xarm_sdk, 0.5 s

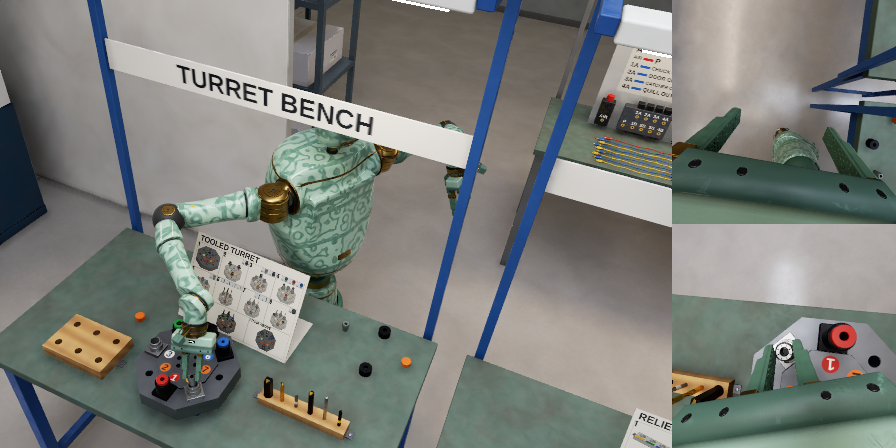R 272 -685 177, 32 -35 -88, -73 -69 1, 24. L 338 367 330, 31 11 -94, 30 -95 -1, 110. Base. Camera 1196 -1104 1511, -55 55 -63, 67 74 7
right.set_servo_cartesian([271.7, -684.6, 176.8, 179.6, -28.1, -46.5])
right.set_gripper_position(183)
left.set_servo_cartesian([338.3, 367.5, 329.9, -179.3, -19.1, 17.2])
left.set_gripper_position(850)
base.move(0.0, 0.0, 0.0)

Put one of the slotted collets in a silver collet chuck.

right.set_servo_cartesian([271.2, -685.0, 159.0, 179.6, -28.1, -46.5])
right.set_gripper_position(0)
left.set_servo_cartesian([338.3, 367.6, 329.8, -179.3, -19.1, 17.2])
base.move(-0.1, 0.0, 0.0)
